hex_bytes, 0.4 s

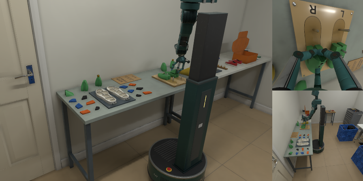R 433 696 2005, -24 94 -24, -95 -28 -13, 39, tips 0 -8 151, 5 3 151, -60 35 152. Base. Camera 776, 1 42 91, 100 -3 0

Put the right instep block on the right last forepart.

7FA7F8800800800800A278007B67F38248157FD7DB815800800800800
